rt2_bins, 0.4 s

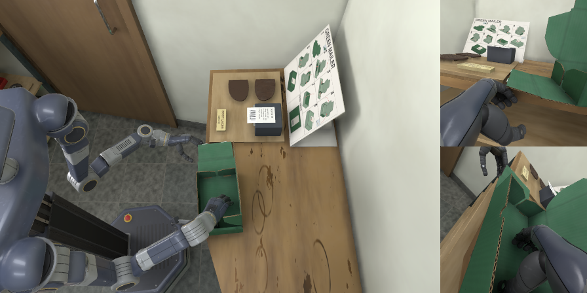R 505 -32 878, 22 -6 -97, 33 94 2, 73, tips 15 3 125, 21 90 125, 4 90 125, -13 91 121, -28 92 108. L 428 250 832, 51 -61 -61, -86 -38 -34, 44, tips 15 -18 124, 21 -76 125, 4 -77 125, -12 -78 122, -27 -80 109. Base. Camera 564 -340 2022, -2 46 -89, 99 -11 -8

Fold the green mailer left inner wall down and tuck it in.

0 128 128 128 128 128 128 102 128 128 128 128 128 128 128 128 128 128 128 128 128 128 128 130 119 184 157 134 108 133 128 128 128 128 127 128 128 128 128 128 128 128 128 128 128 128 128 128
